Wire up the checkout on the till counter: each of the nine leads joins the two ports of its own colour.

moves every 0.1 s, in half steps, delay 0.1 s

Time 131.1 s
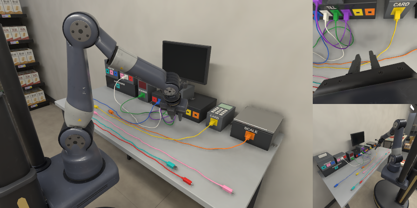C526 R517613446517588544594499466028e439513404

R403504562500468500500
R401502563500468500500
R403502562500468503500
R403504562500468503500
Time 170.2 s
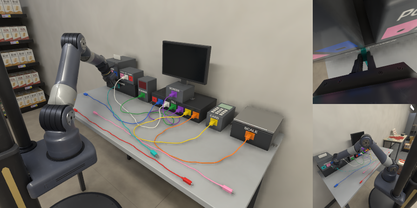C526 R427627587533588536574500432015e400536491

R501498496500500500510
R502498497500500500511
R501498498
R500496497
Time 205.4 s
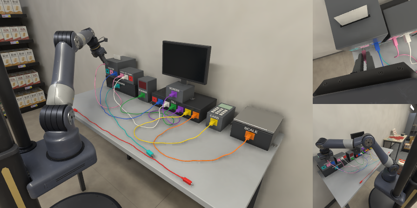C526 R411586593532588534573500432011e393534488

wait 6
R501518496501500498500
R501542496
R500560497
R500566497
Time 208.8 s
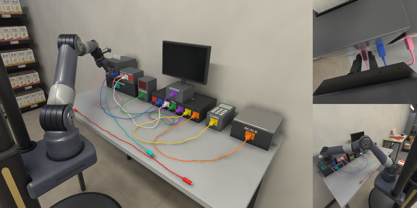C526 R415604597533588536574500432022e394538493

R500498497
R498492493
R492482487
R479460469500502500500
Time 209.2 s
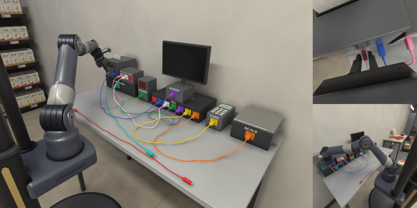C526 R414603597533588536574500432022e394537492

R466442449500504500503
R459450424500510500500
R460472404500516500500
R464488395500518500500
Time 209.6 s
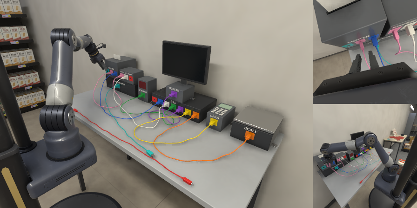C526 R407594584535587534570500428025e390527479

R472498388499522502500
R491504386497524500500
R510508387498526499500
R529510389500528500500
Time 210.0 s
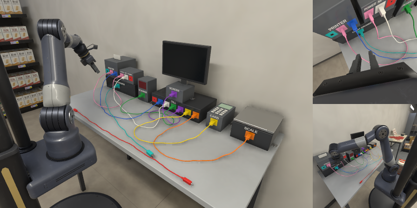C526 R402593563539587529559500419025e389520465

R544512395499530502500
R556516397499530502500
R559516399499530502500
R559514402498530499500
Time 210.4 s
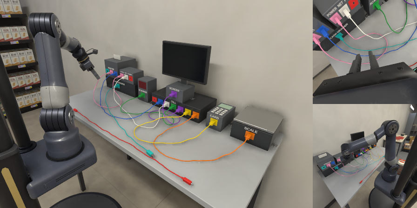C526 R412597537544588519538501407025e392513446

R560514400498530499500
R559514402499530502500
R558514403499530502500
R559516402500530500500
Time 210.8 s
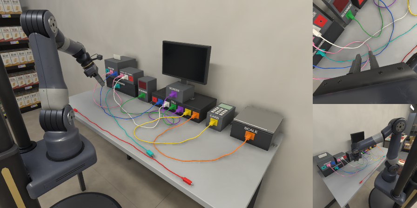C526 R425600516547588508516501401025e394512433

R560516400500528500500
R560514400498528499500
R558514401498530499500
R558516403500530500500
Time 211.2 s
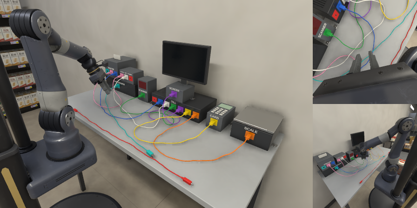C526 R437604494548588498494501400025e392512422

R559516402500528500500
R559514402500528500500
R560514405498530499500
R560514405498530499500
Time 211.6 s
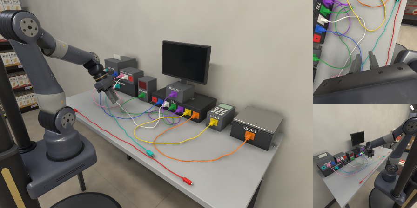C526 R448607475546588489475501403025e387513417

R558514406500528500500
R560514405500528500500
R560514405498528499500
R561516403498528499500
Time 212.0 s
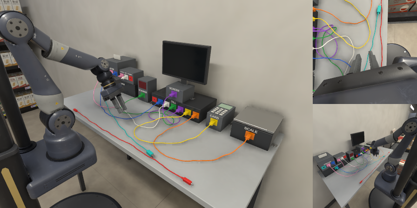C526 R460610454542589480454501411025e383513419

R560516405498528499500
R561516406498528499500
R563520407498528499500
R564530413500528500500
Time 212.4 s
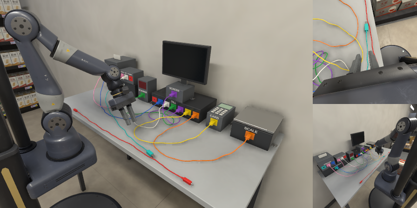C526 R473614432536588471436501423025e388512427

R563542420500526500500
R555546437498522499500
R545544454498516499500
R531530473498510499500
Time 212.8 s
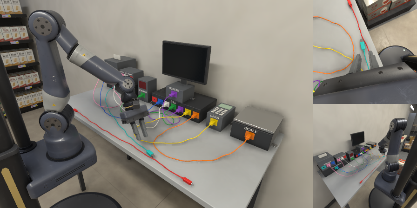C526 R485623415530589465422501437025e407513430

R518518486498506499500
R508506496
R503502500500500500500
hold
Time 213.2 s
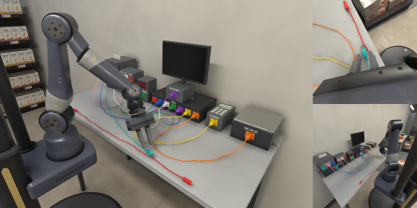C526 R490627411528588462419501441025e415514430

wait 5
R500500503
hold
R500500500
hold
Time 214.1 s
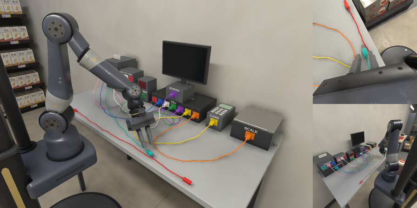C526 R490628411528588462419501441025e416514430

R501502498
R505514496500498500500
R510524493499496502500
R510528493499496502500
R506526495500496500500
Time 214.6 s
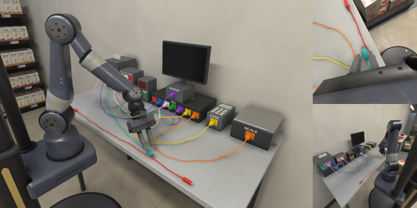C526 R491631410528588462420500440025e421516430

R502522497
R501518498500500500475
R500510497
hold
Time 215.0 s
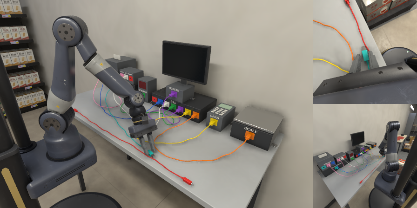C526 R492636410528588463421499439018e424517430

R498502499
hold
hold
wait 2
R500482500501496498500
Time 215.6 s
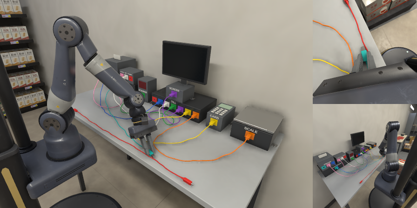C526 R492636410528588463421500439015e424517430

R496458505501492498500
R484438525500486500500
R470430553499478502500
R456446575500476500500
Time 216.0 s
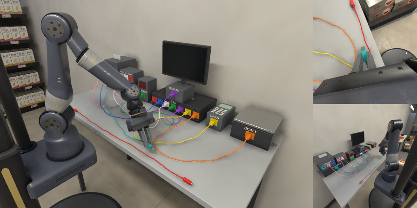C526 R490626413532588465426500432015e415514430

R448466589500476500500
R443478595502476501500
R445480596502476501500
R445478596502476501500
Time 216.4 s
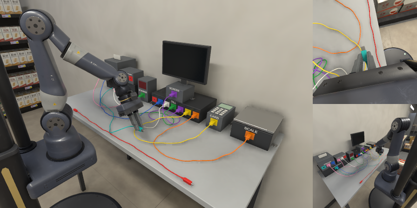C526 R477617436539588472442500419015e394512429

R446478595502476501500
R445480596502476501500
R445480596502478501500
R444478598500476500500
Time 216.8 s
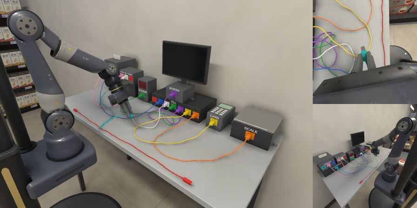C526 R466613454542588479455500410015e389512425

R445480596500476500500
R446480597502476501500
R445478599500476503500
R444478598500476503500
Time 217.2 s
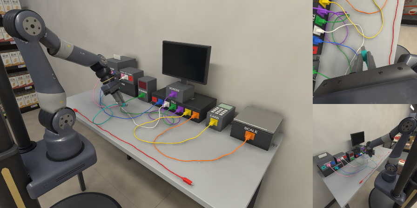C526 R454608475546588487472500404015e389512423

R445480596502476501500
R445480599502476501500
R444478601500476500500
R444478601500476500500
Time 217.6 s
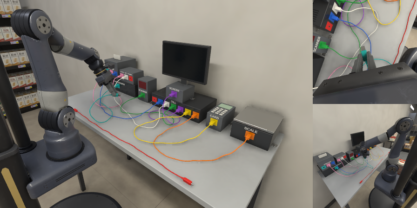C526 R442604497547588495490500401015e393512427

R445478599502476501500
R445478599502476501500
R445480599502476501500
R445480599500476500500
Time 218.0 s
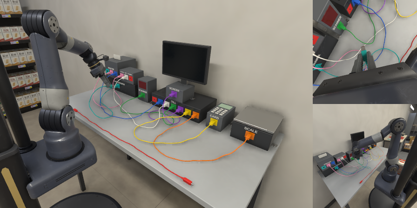C526 R430599519547588504508500400015e395512438

R446478595500478500500
R445478596502476501500
R445478596502476501500
R445478596502476501500
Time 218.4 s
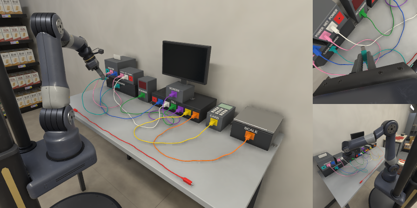C526 R416593543545588513528499404015e392516455

R446478595503476500500
R448478596503476500500
R448478599500476500500
R458482601500474500500
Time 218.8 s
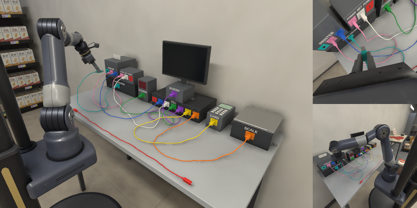C526 R404589565542588520545499411015e388522470

R470484605502470501500
R482488610502468501500
R495492606503470500500
R504496594503472500500
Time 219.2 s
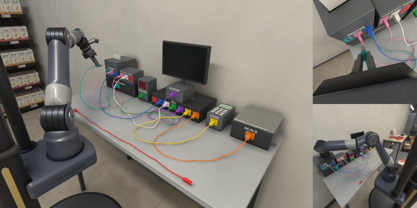C526 R399586589536588529564499423015e387533487

R511498576502478501500
R510498550502486501500
R505498526501492498500
R502496507501496498500
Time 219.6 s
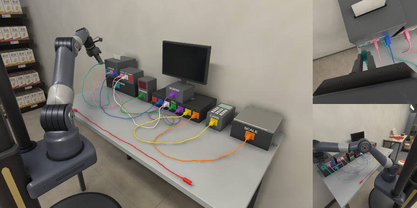C526 R401586601532589533572500431015e388542496

hold
hold
R501498498
hold
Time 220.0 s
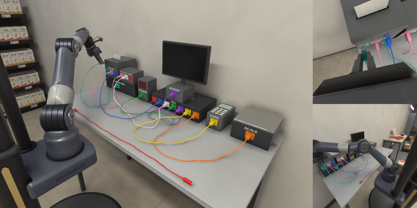C526 R401586601532588534573500432015e388543497

hold
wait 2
R501496496
R502496494
hold
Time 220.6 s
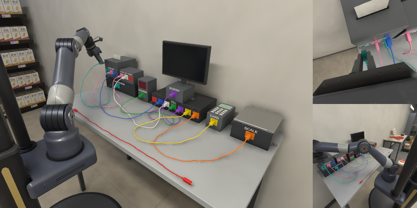C526 R401586601532588534573500432015e388543497

hold
R500498497
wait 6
R500518497
R500540497502500501500
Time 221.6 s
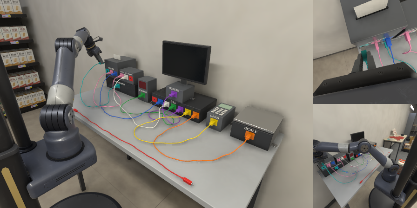C526 R401586601532588534573500432015e388543497

R500558497503498500500
R500564497
R501554498
R504536501
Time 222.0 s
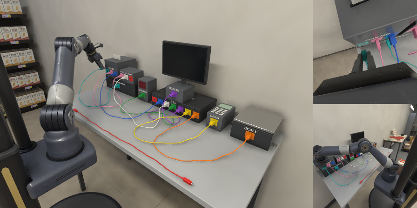C526 R401598601532588535574500432015e388542496

R508518506
R511506508
R511498508
R511496508
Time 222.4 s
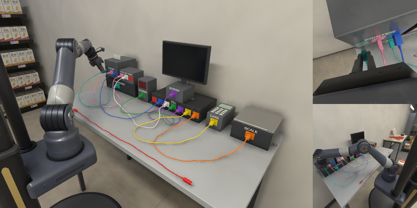C526 R402603603532588535574500432015e389544498

R510498510
R512498511
R515496514
R516496515
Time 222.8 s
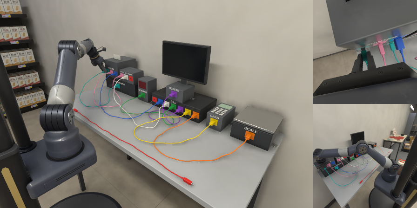C526 R405603605532588535574500432015e390547501

R520496517
R520496517
hold
hold
